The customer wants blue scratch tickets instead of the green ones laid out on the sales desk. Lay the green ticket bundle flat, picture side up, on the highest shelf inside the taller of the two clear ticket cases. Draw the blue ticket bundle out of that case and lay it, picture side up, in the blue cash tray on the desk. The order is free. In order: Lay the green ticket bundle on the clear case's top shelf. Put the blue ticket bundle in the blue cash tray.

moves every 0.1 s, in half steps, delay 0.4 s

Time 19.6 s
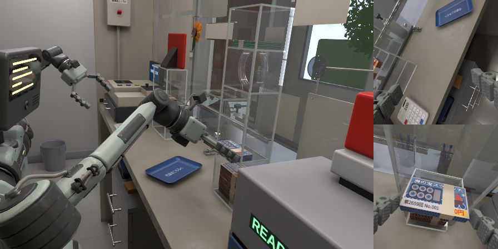C518 R528575422577555533539500408116e452565325 L415566520574567496459541419116e303571550

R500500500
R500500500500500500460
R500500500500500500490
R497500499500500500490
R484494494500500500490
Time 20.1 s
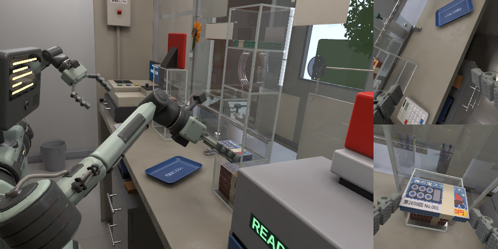C518 R528575422577554532538500408110e452565325 L415566520574567496459541419116e303571550

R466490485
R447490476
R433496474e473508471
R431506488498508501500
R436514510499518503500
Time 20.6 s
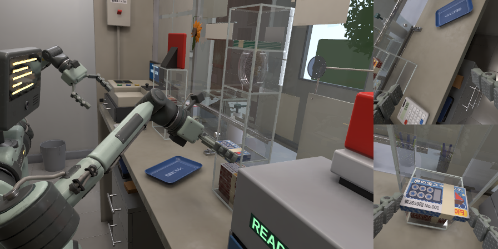C518 R524574420577554532538500408110e450566324 L415566520574567496459541419116e303571550

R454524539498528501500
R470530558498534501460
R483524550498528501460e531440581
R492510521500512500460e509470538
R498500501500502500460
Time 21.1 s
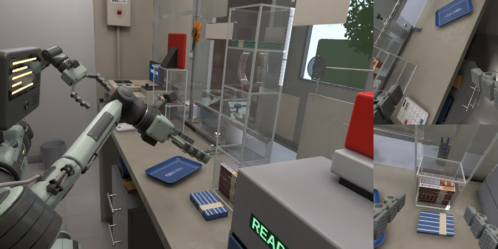C518 R507576420581554523527500404099e449562324 L415566519574567496459541419116e303571550

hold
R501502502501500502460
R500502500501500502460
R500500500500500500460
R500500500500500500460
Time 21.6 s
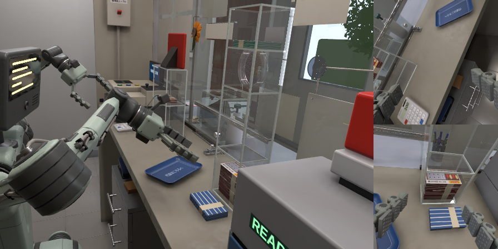C518 R505579427583554512515500401087e453554335 L415566520574567496459541419116e303571550

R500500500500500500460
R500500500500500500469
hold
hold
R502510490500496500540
